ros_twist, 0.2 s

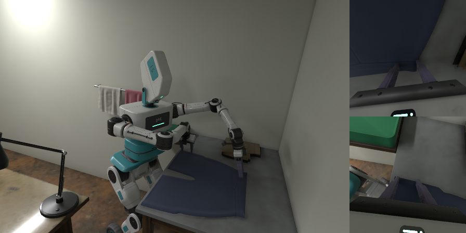R 197 257 23, -19 46 -87, 92 40 1, 60. L 612 281 22, 24 10 -97, -40 92 0, 60. Base. Camera 1033 -865 751, -62 71 -32, 74 67 6

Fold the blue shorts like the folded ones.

right_twist: {linear: {x: -0.001, y: 0.005, z: -0.004}, angular: {x: 0.00, y: 0.00, z: 0.00}}
right_gripper: {position: 0.060}
left_twist: {linear: {x: 0.005, y: 0.002, z: -0.013}, angular: {x: 0.00, y: 0.00, z: 0.00}}
left_gripper: {position: 0.060}
cmd_vel: {linear: {x: 0.000, y: 0.000}, angular: {z: 0.00}}
